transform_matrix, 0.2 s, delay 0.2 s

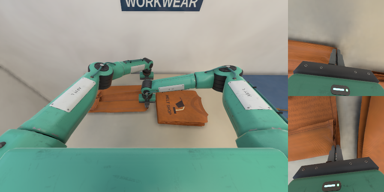R 513 -21 35, -1 0 -100, 1 -100 0, 3. L 740 -24 40, 0 -1 -100, 0 -100 1, 3. Base. Head 0 53. Camera 131 -1 665, 60 0 -80, 0 -100 0
right matrix: 1.000 0.008 -0.006 0.513 0.008 -1.000 -0.003 -0.021 -0.006 0.003 -1.000 0.035; gripper: 0.003
left matrix: 1.000 0.002 -0.002 0.740 0.002 -1.000 -0.010 -0.024 -0.002 0.010 -1.000 0.040; gripper: 0.003
base: 0.000 0.000 0.000
head: 0.000 0.919

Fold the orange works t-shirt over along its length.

right matrix: 1.000 0.007 -0.006 0.512 0.007 -1.000 -0.004 0.012 -0.006 0.004 -1.000 0.060; gripper: 0.001
left matrix: 1.000 0.002 -0.001 0.739 0.002 -1.000 -0.008 0.010 -0.001 0.008 -1.000 0.065; gripper: 0.002
head: 0.000 0.918
